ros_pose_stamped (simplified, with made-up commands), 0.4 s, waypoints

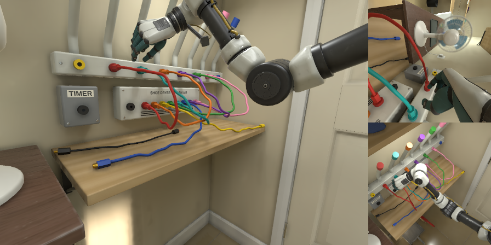R 697 -337 1062, 75 -25 -61, 24 96 -10, 16, tips 15 25 124, 15 69 126, 6 44 74, -10 40 66, -22 39 59. Base. Camera 342 155 979, 37 -91 -20, -92 -38 3
pose: {position: {x: 0.6970, y: -0.3369, z: 1.0620}, orientation: {x: 0.090, y: 0.893, z: -0.098, w: 0.429}}
gripper: {position: 0.0160}
thumb: {thumb_x: 0.0152, thumb_y: 0.0253, thumb_z: 0.1244}
index: {index_x: 0.0155, index_y: 0.0687, index_z: 0.1258}
middle: {middle_x: 0.0063, middle_y: 0.0438, middle_z: 0.0743}
ring: {ring_x: -0.0098, ring_y: 0.0404, ring_z: 0.0659}
little: {little_x: -0.0216, little_y: 0.0394, little_z: 0.0594}
base: {forward: 0.0000, left: 0.0000, turn_left: 0.000}

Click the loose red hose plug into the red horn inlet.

pose: {position: {x: 0.6251, y: -0.3989, z: 1.0320}, orientation: {x: 0.093, y: 0.858, z: -0.235, w: 0.447}}
gripper: {position: 0.0161}
thumb: {thumb_x: 0.0148, thumb_y: 0.0246, thumb_z: 0.1246}
index: {index_x: 0.0154, index_y: 0.0684, index_z: 0.1257}
middle: {middle_x: 0.0062, middle_y: 0.0439, middle_z: 0.0745}
ring: {ring_x: -0.0099, ring_y: 0.0404, ring_z: 0.0658}
little: {little_x: -0.0209, little_y: 0.0396, little_z: 0.0584}
base: {forward: -0.0003, left: -0.0004, turn_left: 0.000}
